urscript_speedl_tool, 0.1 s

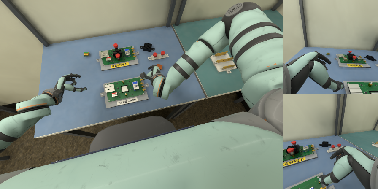R 32 528 345, -57 75 35, 54 1 84, 38, tips 13 4 104, 12 74 106, 5 37 62. L -267 479 259, 65 65 40, 53 0 -85, 42, tips 13 -2 104, 13 -77 105, 5 -36 62. Base. Head -14 63. Camera 610, 2 92 39, 100 -2 0

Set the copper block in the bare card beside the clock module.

speedl(in_tool([-0.011, 0.099, -0.011, -0.79, 0.02, 0.86]), a=5) # right
rq_move(133) # right
set_thumb([0.000, 0.000, 0.000]) # right
set_index([0.000, 0.000, 0.000]) # right
set_middle([0.000, 0.000, 0.000]) # right
speedl(in_tool([0.000, 0.000, 0.000, 0.00, 0.00, 0.00]), a=5) # left
rq_move(122) # left
set_thumb([0.000, 0.000, 0.000]) # left
set_index([0.000, 0.000, 0.000]) # left
set_middle([0.000, 0.000, 0.000]) # left
set_base([0.000, 0.000, 0.00])
set_head([0.00, 0.00])
